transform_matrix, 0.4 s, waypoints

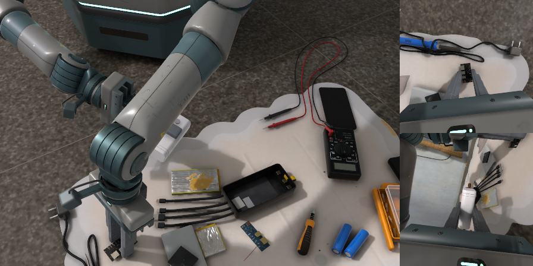R 602 235 113, 25 94 -26, -6 -25 -97, 32. L 808 186 16, 15 -10 -98, -56 -83 0, 31. Camera 1084 410 737, -62 -15 -77, -24 97 0
right matrix: 0.968 -0.061 0.245 0.602 -0.253 -0.248 0.935 0.235 0.004 -0.967 -0.255 0.113; gripper: 0.032
left matrix: 0.816 -0.560 0.146 0.808 -0.551 -0.829 -0.096 0.186 0.175 -0.002 -0.985 0.016; gripper: 0.031

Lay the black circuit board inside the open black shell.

right matrix: 0.968 -0.061 0.245 0.602 -0.253 -0.247 0.935 0.235 0.004 -0.967 -0.255 0.113; gripper: 0.022
left matrix: 0.825 -0.545 0.149 0.807 -0.538 -0.838 -0.091 0.188 0.175 -0.005 -0.985 0.053; gripper: 0.000
